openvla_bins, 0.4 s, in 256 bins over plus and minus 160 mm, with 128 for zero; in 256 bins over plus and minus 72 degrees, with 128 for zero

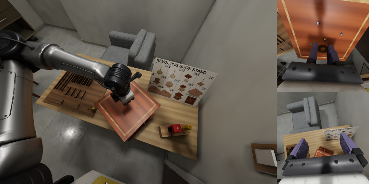R 117 -348 222, 19 -20 96, 95 27 -14, 94. L -66 34 469, -1 45 89, 62 70 -35, 29. Base. Head 17 63. Camera 767, 0 -45 -89

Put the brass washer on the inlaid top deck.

128 128 128 128 128 128 255 131 136 138 128 131 134 0 128 128 128 128 128
